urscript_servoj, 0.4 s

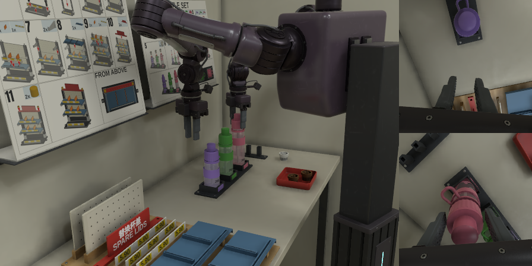R joints 104 20 -120 90 -65 13 -100, 510 -89 195, 1 1 -100, -98 18 0, 61. L joints 120 50 -129 122 -68 8 72, 403 223 234, 0 1 -100, -100 -8 0, 28. Torso joints 881. Base. Camera -659 1030 632, 75 -59 -28, -63 -78 -3
servoj([1.8141, 0.3488, -2.0897, 1.5654, -1.1271, 0.2238, -1.7504]) # right
rq_move(114) # right
servoj([2.0940, 0.8761, -2.2439, 2.1302, -1.1903, 0.1388, 1.2527]) # left
rq_move(189) # left
set_torso([0.881])
set_base([0.000, 0.000, 0.0000])

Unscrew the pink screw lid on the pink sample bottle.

servoj([1.7221, 0.3825, -1.9546, 1.5375, -1.2408, 0.1427, -0.9140]) # right
servoj([2.0950, 0.8762, -2.2434, 2.1306, -1.1911, 0.1396, 1.2531]) # left
set_base([0.000, 0.000, -0.0003])
